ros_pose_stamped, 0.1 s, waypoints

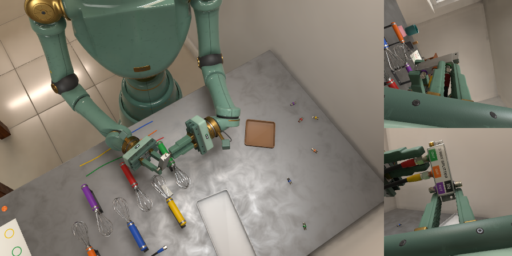R 530 14 230, 72 62 30, 60 -78 17, 25. L 513 59 294, 44 -89 7, -49 -17 85, 12. Base. Camera 896 43 1337, -40 7 -92, 19 98 0
right_pose: {position: {x: 0.5302, y: 0.0139, z: 0.2301}, orientation: {x: -0.532, y: -0.257, z: -0.779, w: 0.212}}
right_gripper: {position: 0.0249}
left_pose: {position: {x: 0.5127, y: 0.0587, z: 0.2936}, orientation: {x: 0.680, y: -0.029, z: 0.353, w: 0.642}}
left_gripper: {position: 0.0116}
base: {forward: 0.0000, left: 0.0000, turn_left: 0.000}

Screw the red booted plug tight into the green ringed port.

right_pose: {position: {x: 0.5301, y: 0.0140, z: 0.2305}, orientation: {x: -0.532, y: -0.256, z: -0.779, w: 0.212}}
right_gripper: {position: 0.0000}
left_pose: {position: {x: 0.5126, y: 0.0590, z: 0.2938}, orientation: {x: 0.687, y: -0.087, z: 0.413, w: 0.591}}
left_gripper: {position: 0.0074}
